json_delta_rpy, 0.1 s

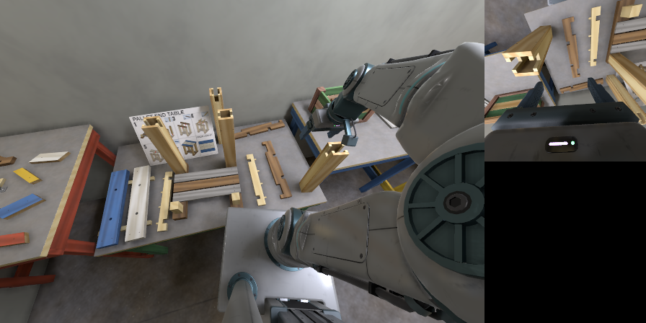R 371 -80 403, 26 4 -97, -14 99 0, 88. Base. Camera -8 154 819, 53 3 -85, 5 -100 0

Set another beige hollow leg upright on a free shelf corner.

{"arm": {"position": {"x": -5.5, "y": -20.4, "z": -1.4}, "rotation": {"roll": -0.1, "pitch": 0.4, "yaw": 0.1}}}
